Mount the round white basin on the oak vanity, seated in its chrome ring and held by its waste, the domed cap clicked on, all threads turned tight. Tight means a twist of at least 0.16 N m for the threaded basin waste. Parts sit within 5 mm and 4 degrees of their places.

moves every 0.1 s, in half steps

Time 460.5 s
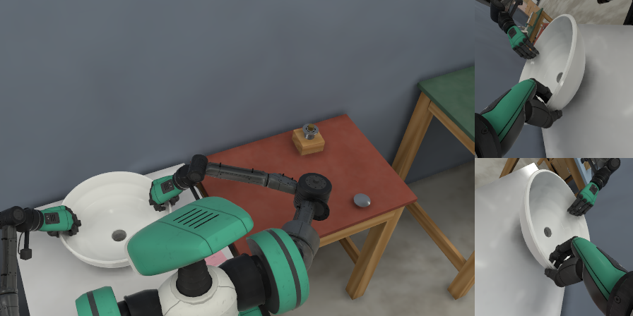C548 R458839504495595530406505467004t519534624i523554623m505553622r487554621l473557610e565791483 L387843480498595531405508469007t518464624i519443623m505442623r488445621l472440609e382822383

L500500500500498503500
hold
Lt504461478i501516493r500502499
Rt501531486i497489495m500496498r501497499 Lt502470486i501512495m500507498
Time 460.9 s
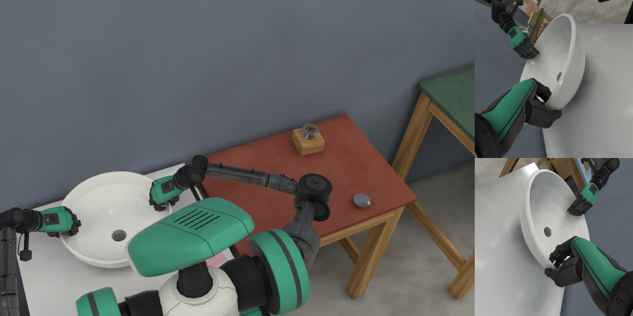C548 R458839504494595531406505467004t519534624i523554623m505553622r487554621l473557610e565792483 L387844480498595531405508469007t517464624i520442623m505442623r488445621l472440609e382822383

Rt500511497i499496499m500498500r500499500 L499500502t500489496i500504498m500502499r500501500
R502504501t500499500i501500500m500501500r500501500l500501500 Lt499500500i498500500m500499500r500499500
Rt500499500i501501500l500502500 L497500500t500501500i499499500m500498500r500498500l500498500
R503504503t500498500i501502500m500502500r500503500l500503500 L496500499t500502499i499498500m500498500r500497500l500497500
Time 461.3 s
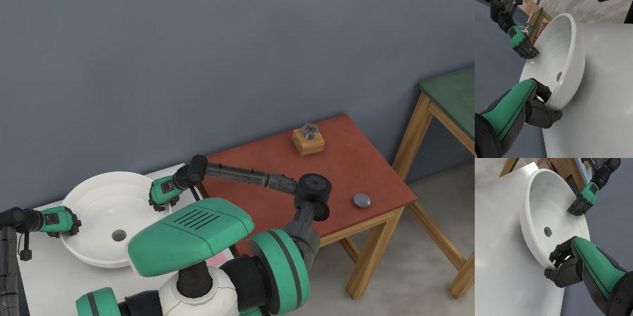C548 R458839504495595531406506467008t519532624i523556624m505554622r487555621l473558610e565792483 L387844480497595531405508468011t518466624i520440624m505440623r488444621l472440609e382822383

R505504504500502497500i500502500m500503500r500503500l500503500 L494498501t500502499i500498500m500497500r500497500l500496500
R506500502t499494500i500506501m500507501r500508500l500507500 L494496501t499507500i500494501m500494501r500493500l500493500
R507490504t498490500i501515501m500515502r500516500l499513500 L493490499t499513500i501485501m500486501r500489500l499487500
R507478504t497486500i499523501m500518502r500521499l500513500 L493478496t498516501i501478501m500483501r500484501l500485500
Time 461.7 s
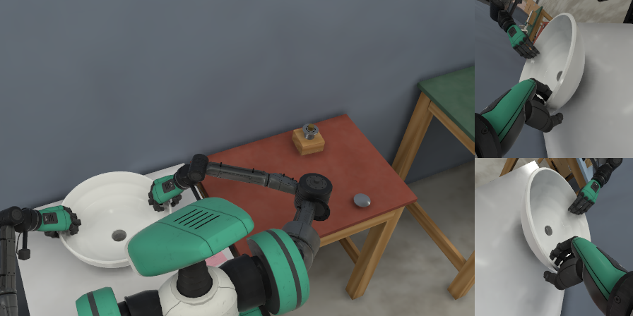C548 R459838504497595530405507468026t518525624i524567625m504565624r487567622l472569610e565791483 L385843479497595530405507468030t517475624i520429625m504430624r487434621l472429609e381821383

R509456502t497489500i497519500m500515502r500515500l500512500 L491454495i501484501m500489501l500488500
R512434502i497507500r500507500l501509500 L488434495i501496501r500491501l501494500
R513408503i498498500e507462504 L488410495i501504500
R512398502 L490400497i500505500r500497500
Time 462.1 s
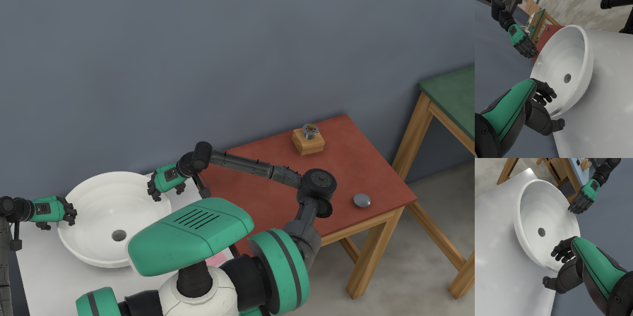C548 R462824505496595531405507468046t516516624i521578625m504577625r487578621l473579610e567787483 L383828479496595531405507468047t515484624i521421625m504422625r487423622l472420609e379817385

R507428501 L494428498i500503500
hold
L500498500
hold
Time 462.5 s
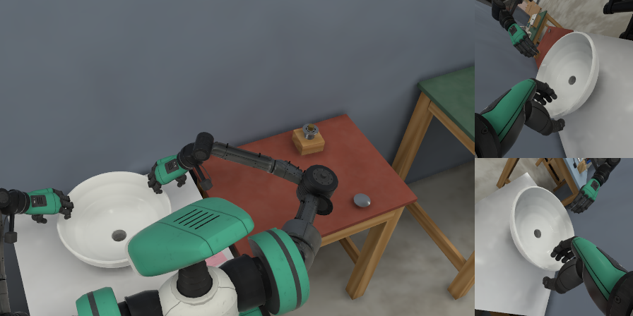C548 R462818505497595531405507468046t516516624i521577625m504577625r487578621l473580610e567783484 L383822478497595531406507468046t515484624i521423626m504422625r487422622l472420609e377814388

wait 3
R500498500 L500498500
hold
hold
Li500499500m500501500
Lt500506501i499492501m500510497r500506498l500501500
Lt500516501i497481501m500526480r501523488l503516497
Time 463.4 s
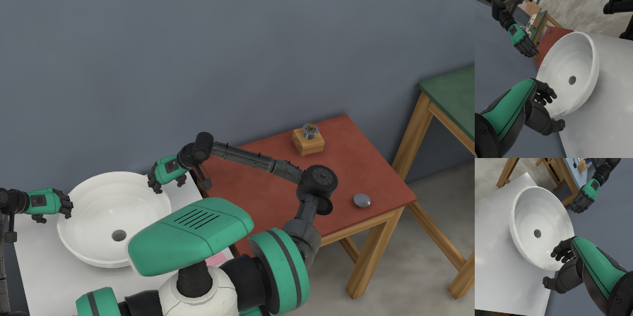C548 R462818505497595531405507468046t516516624i521577625m504577625r487578621l473580610e566783484 L383822478497595531405507468049t515487625i521418626m504428623r487425620l473421609e377814388

Lt500524499i495479499m501532460r502535468l506536482
Lt500522498i495481497m502521460r502529454l506539460
Li497489497m501508471r502515461l503524456
Lm501502489l501505470
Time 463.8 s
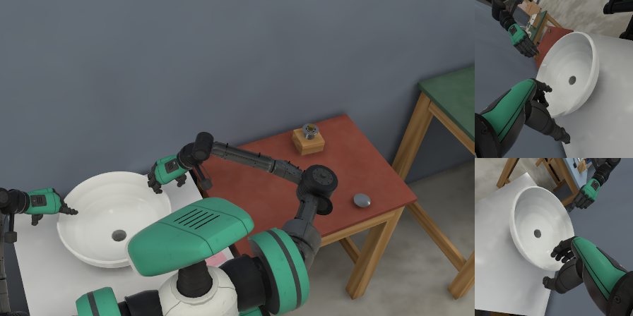C548 R462818505497595531405507468046t516516624i521577625m504577625r487578621l473580610e566783484 L383822478497595531406507468071t515511623i515395624m506456579r490460573l479463567e377814388

Lm500501494r500501494l500499490
Lm500500497r500500498l501500498
Lr500499497l500500498
B500497500
Lr500500498 B500491500
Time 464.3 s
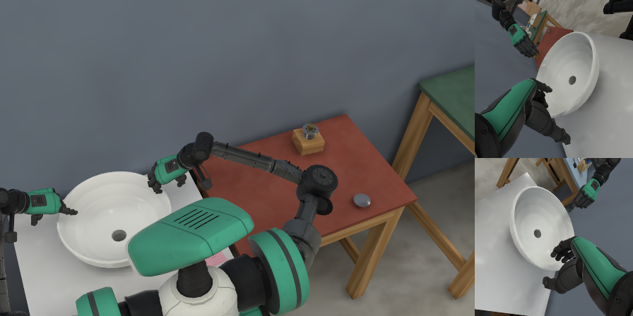C548 R462818505497595531405507468046t516516624i521577625m504577625r487578621l473580610e567783484 L383822478497595531406507468070t515512623i515396624m506456575r490459567l479461560e378814388

Lr500500499 B500485500
B501479500
Lr500500499 B501473500
B501466500
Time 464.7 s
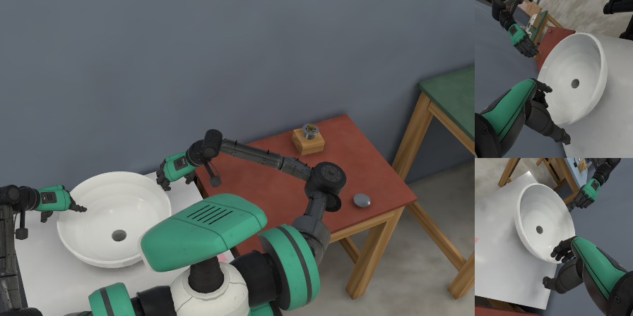C548 R470817509497595531405507468046t516516624i521577625m504577625r487578621l473580610e574783488 L390822482497595531406507468071t515512623i515396624m506456575r490460567l478461560e385814391

B500461500
R503498500 B501456500
B501451500
B501446500
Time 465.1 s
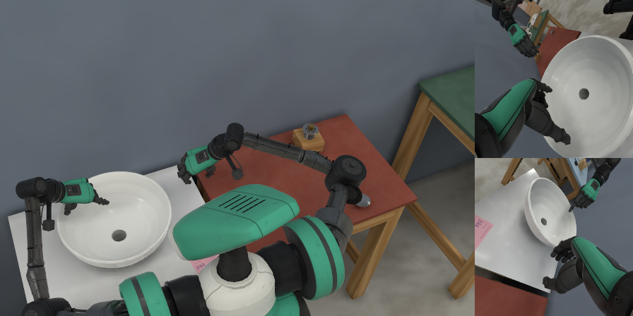C548 R486817516497595531405507468046t516516624i521577625m504577625r487578621l473580610e590783495 L406822490497595531406507468071t515512623i515396624m506456575r490460566l478461560e401814399

B501442500
B502438500
B502435501
B501432501
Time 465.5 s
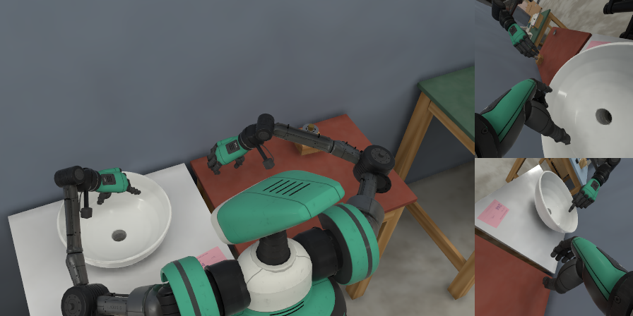C548 R508817527497595531405507468046t516516624i521577625m504577625r487578621l473580610e612783506 L429822500497595531406507468071t515512623i515396624m506456575r490460566l478461560e424814410

B501429500
B501427500
B502426500
B501425500
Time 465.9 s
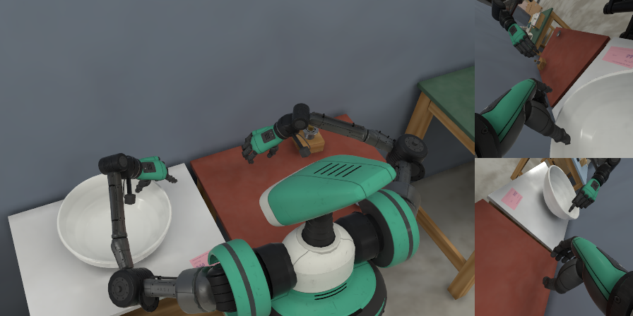C548 R535817540497595531405507468046t516516624i521577625m504577625r487578621l473580610e639783519 L456822513496595531406507468071t515512623i515396624m506456575r490460566l478461560e450814423

B501425500
B501425500
B502426500
B502427500
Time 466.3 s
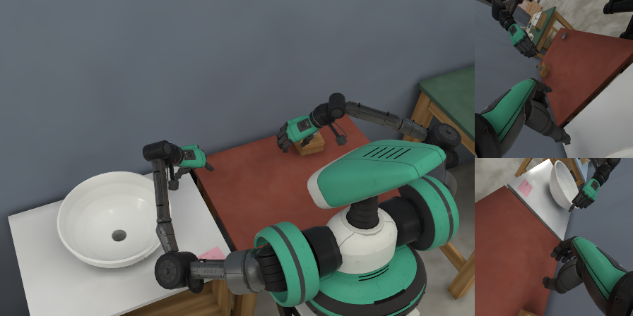C548 R563817553497595531405507468046t516516624i521577625m504577625r487578621l473580610e667783532 L483821526496595531406507468071t515512623i515396624m506456575r490460566l478461560e478814436

R500500500 B502429500
B501431500
B501435500
B501438500
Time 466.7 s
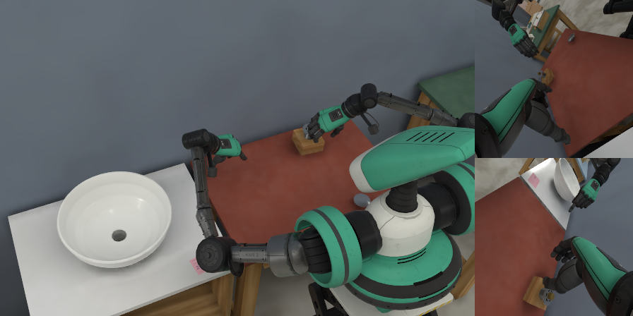C548 R589817566497595530405507468046t516516624i521577625m504577625r487578621l473580610e693783545 L509822539496595531406507468071t515512623i515396624m506456575r490460566l478461560e504814448

B502441500
B501445501
B501450500
B501455500
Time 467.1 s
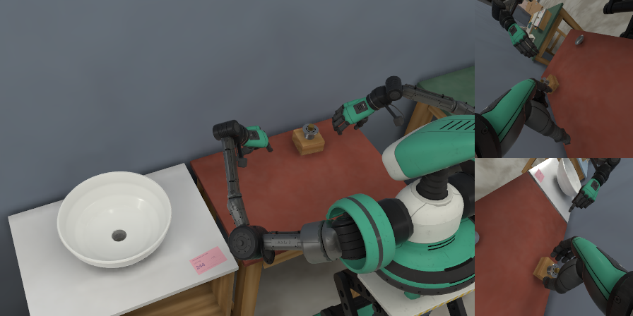C548 R609818576497595530405507468046t516516624i521577625m504577625r487578621l473580610e713783555 L530822549496595530406507468071t515512623i515396624m506456575r490460566l478461560e524814458

B501460500
B501466500
B501472500
B500478500
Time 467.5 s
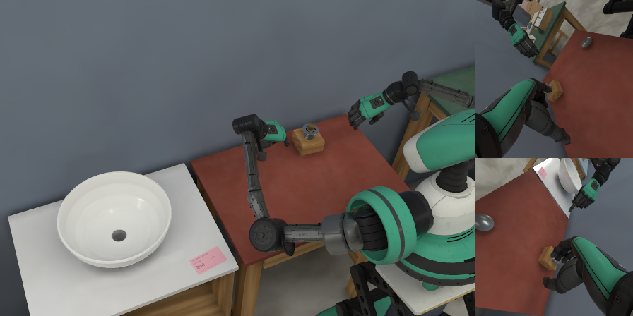C548 R622817582496595530405507468046t516516624i521577625m504577625r487578621l473580610e726783561 L543821555496595531406507468071t515512623i515396624m506456575r490460566l478461560e537814464

L497500497 B500483500
B500490500
hold
hold
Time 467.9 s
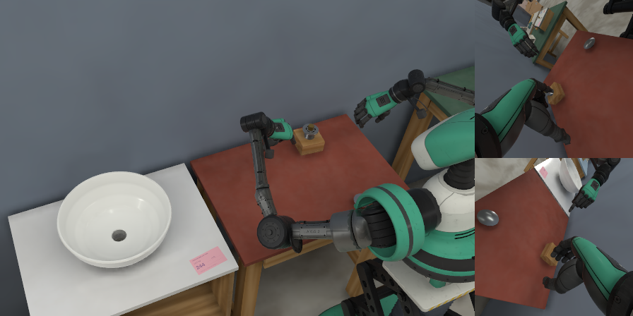C548 R627817584496595530405507468046t516516624i521577625m504577625r487578621l473580610e731783563 L547821557496595531406507468071t515512623i515396624m506456575r490460566l478461560e542814466

hold
hold
hold
hold
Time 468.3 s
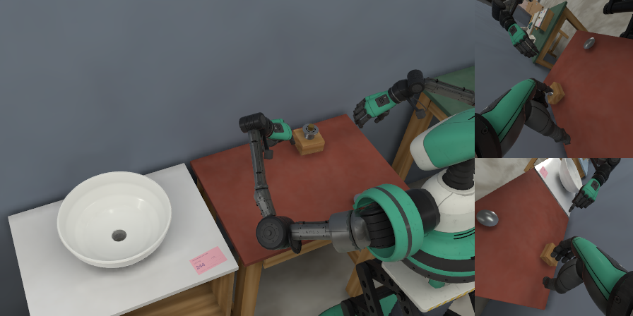C548 R626817584497595531405507468046t516516624i521577625m504577625r487578621l473580610e731783563 L547822557496595531406507468071t515512623i515396624m506456575r490460566l478461560e542814466

hold
hold
hold
hold
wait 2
